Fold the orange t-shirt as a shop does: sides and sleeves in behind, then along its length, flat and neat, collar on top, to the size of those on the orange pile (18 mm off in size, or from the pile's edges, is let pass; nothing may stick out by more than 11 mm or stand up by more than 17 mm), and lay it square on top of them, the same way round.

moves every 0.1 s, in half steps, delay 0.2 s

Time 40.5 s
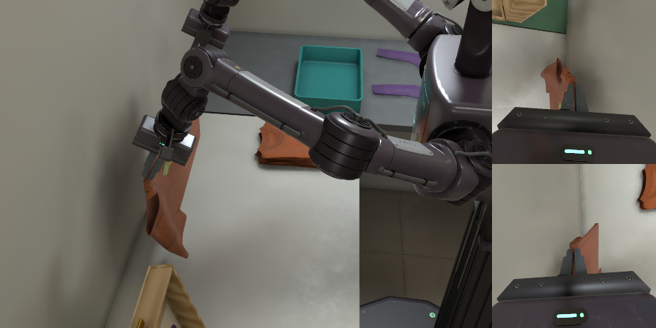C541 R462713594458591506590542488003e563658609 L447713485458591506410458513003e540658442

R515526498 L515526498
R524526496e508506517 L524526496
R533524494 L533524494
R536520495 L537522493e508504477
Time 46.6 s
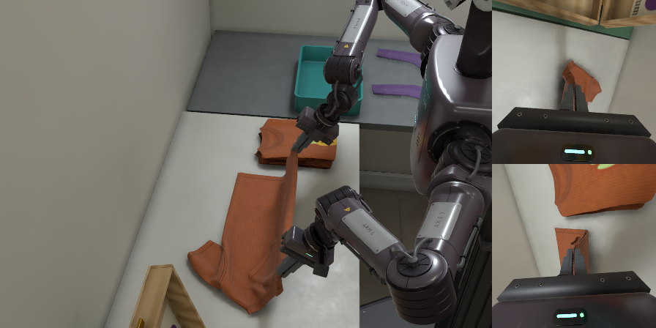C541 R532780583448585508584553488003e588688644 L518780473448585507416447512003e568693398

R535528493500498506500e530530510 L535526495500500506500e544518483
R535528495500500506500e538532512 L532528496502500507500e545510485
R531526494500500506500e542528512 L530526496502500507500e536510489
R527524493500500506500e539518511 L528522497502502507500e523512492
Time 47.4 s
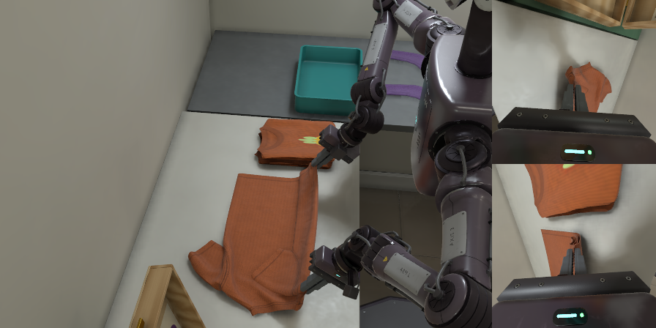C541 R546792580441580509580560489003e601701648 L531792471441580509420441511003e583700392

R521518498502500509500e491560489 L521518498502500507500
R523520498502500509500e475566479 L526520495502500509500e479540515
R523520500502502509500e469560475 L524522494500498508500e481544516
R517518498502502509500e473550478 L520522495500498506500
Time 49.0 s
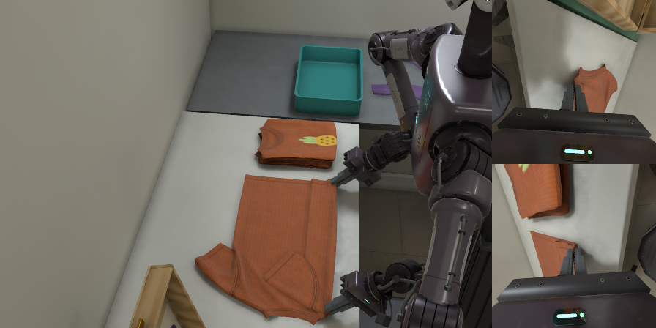C541 R560808578430571510570570490003e599730638 L545807468430571510430429510003e576722399

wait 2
R498496499499500502515 L498496501500500500515
R496494501e511496505 L496494501
R496494501e511496505 L498494501e507498496
hold
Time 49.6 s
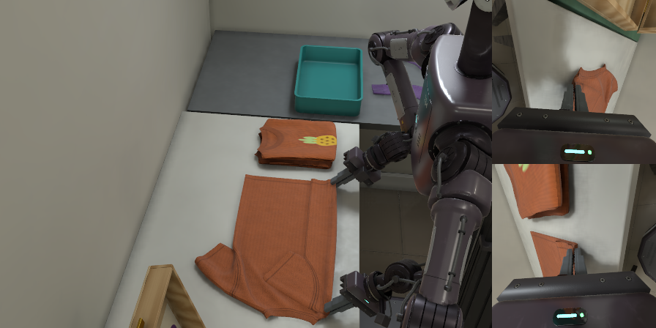C541 R559807578430571510570571490003e599730638 L545807469430571510430429510003e576721399

R502498501
hold
R509498498 L509498498
R515496498e517508498 L515496498
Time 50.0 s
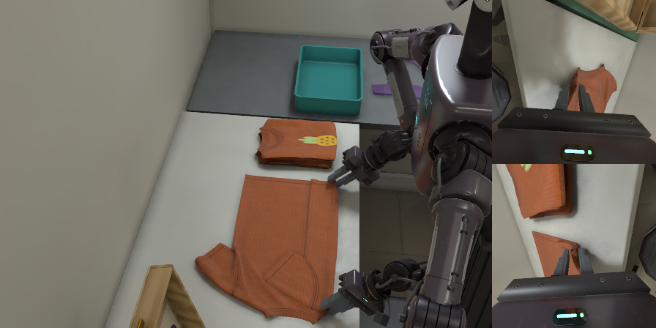C541 R559807578430571510570571490018e601730639 L544807469430571510430429510018e577721399

R519494497e531510502 L519494497e513504497
R519492497e535510501 L519492497e518506496
R520494495e537510502 L519494497e516504496
R518494496e539508500 L517494498e513504497
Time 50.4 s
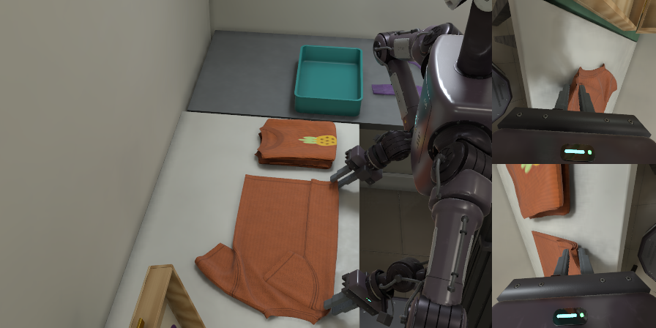C541 R561806578430571510570571490018e604731639 L546806468430571510430429510018e578721398

R518494496e537508500 L518494496e511504499
R517492498501500498503e535504501 L516492496500500500503e511500497
R513478499500500494500e533488509 L511478499500500494500e516480488
R507464498499500489504e527478516 L506464500497500489504e518462480
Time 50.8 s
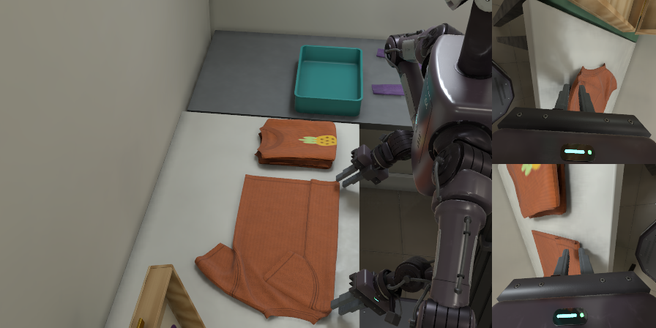C541 R565805577430571510570571490018e612733640 L550805468430571510430429510018e581722398

R502470501499500489500e518480511 L504470501499500489500
R502482501500500494500 L502482501500500494500
R502486501499500496500 L502486501499500496500
R502488499499500496500 L503488503499500496500
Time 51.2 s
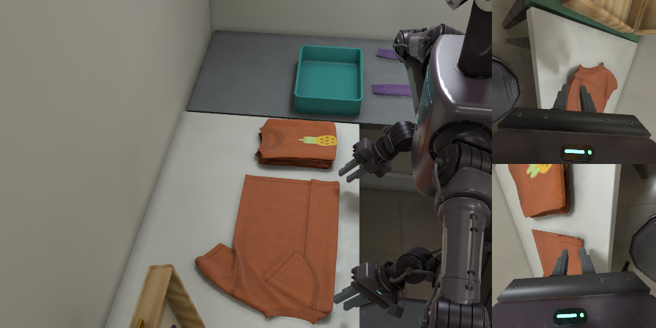C541 R567799577435575509575566490022e618730642 L552799467435575509426434510022e585716395

R502488499499500498500 L504488507501500496500e479490502
R502488501499500498500e509492505 L503490505501500496500e460486510
R502486501499500496500e512492503 L500490500e456482509
R502490501e508496502 L500492494499500498500e469482508
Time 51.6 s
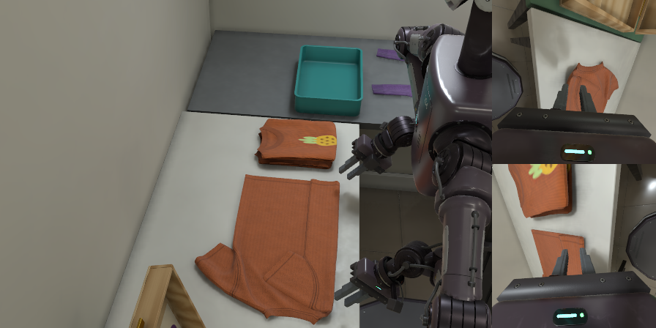C541 R567797577437577509577563489022e619728643 L552797468437578509423437511022e583713394

hold
L503498497498500499500
R502498499500500500500
hold
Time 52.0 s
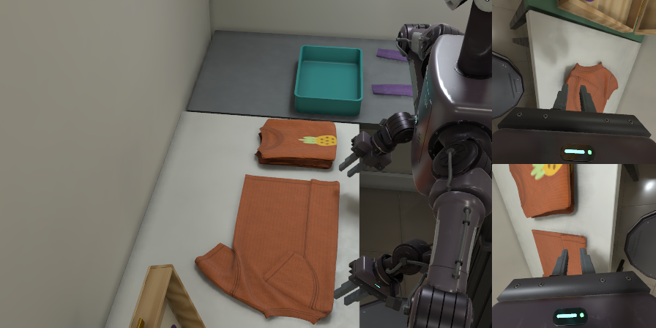C541 R567795577439579509578562489022e620727643 L552795468439578509422438511022e577710395

hold
R502500501
R498500499 L497500503
R479502502499500496500 L477504510501500496500
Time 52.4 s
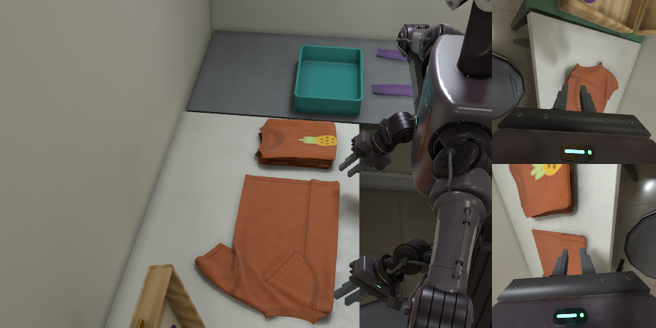C541 R567795577439579509578562489022e620728643 L552795467439579508422438511022e577710395

R457504505498500493500 L457508515500500492500
R457504507500500494500 L455508513500500492500
R468502504500500494500 L464508509500500494500
R474500503500500494500 L471508509500502494500e518488495
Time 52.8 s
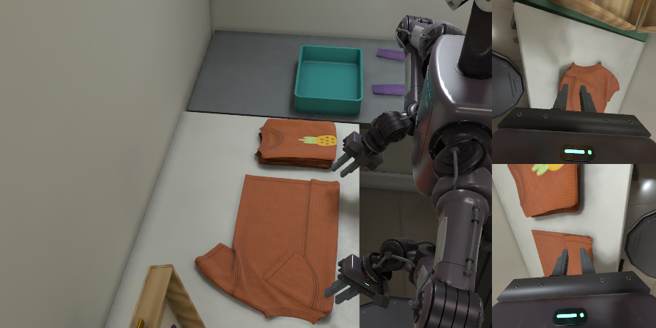C541 R560796578441581508580559489022e619723645 L545796470442581508420441511022e578706394

R475500501500500494503 L473506509502502494503
R477502502 L473508507500500494500
R478504504500500494500e499510498 L471506509499500496500
R478506504e496522491 L471508509499500496500
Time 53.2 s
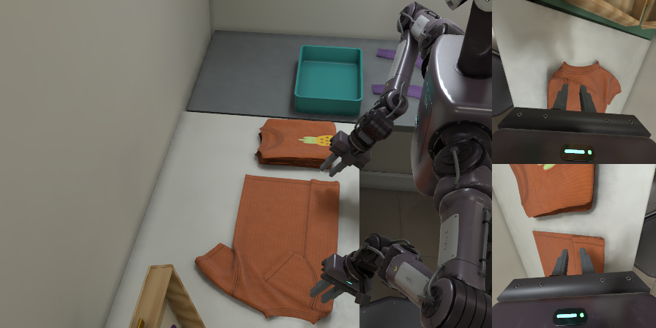C541 R553796578445583509582556488022e620715648 L538798471445583509418445511022e581703393

R475506508500500492503 L471506515500502492500
R471504507499500489500 L466502518499502489500
R471504509497500487500 L462498519499500489500
R464504509498500485500 L456498523497500487500
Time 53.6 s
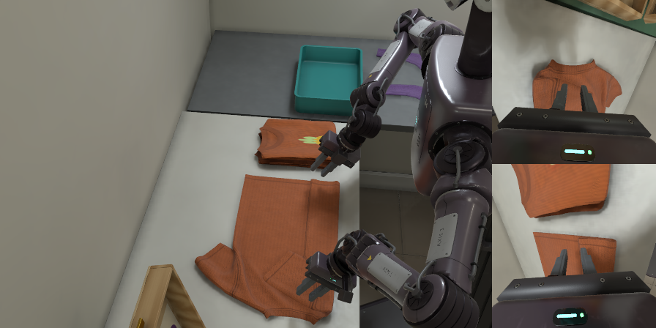C541 R548796579448585508584553488025e618720646 L531800474448585509416448512025e575704395

R458504509498500483500 L449500528496500482500
R456504511498500483500 L445498528496498482500
R456504509498500483500 L445496528496498482500e431502556
R454502508498500485500e437504479 L447496529496500482500e435498555
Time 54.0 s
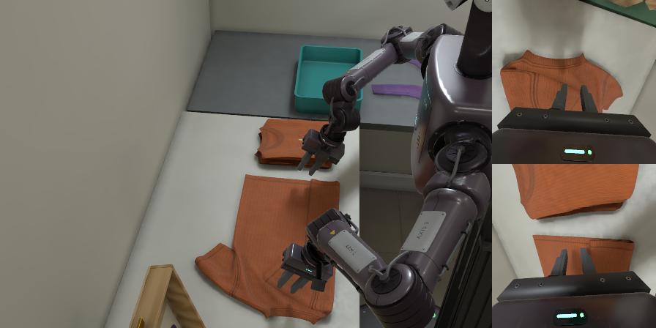C541 R537797581459591507590542487025e609730641 L519799480458591508410458513025e561707402

R454500508498500485500e434490484 L446498531496500484500
R454502508498500483500e436488483 L446498531496500484500
R455502506498500483500e440486484 L445496528498500485500
R464502505497500487500e452486485 L454498525499500487500
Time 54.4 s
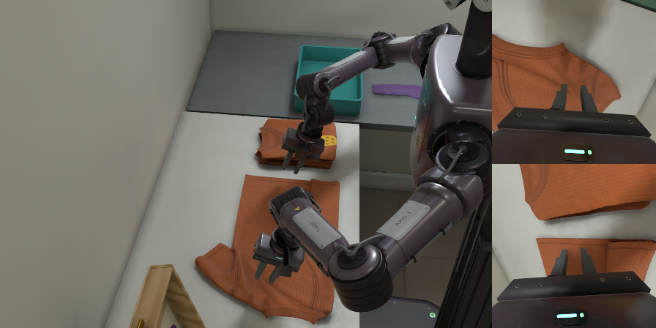C541 R527798583470595505594530486025e596731637 L506799486470595505405470513025e547707414

R474504503498500491500e466490489 L464500519498500491503
R476506504498498491500e468488489 L464502519498500493500
R472508503498500491500e461484485 L459502522498500491500
R465508505499500489500e456482480 L451502526497500489500
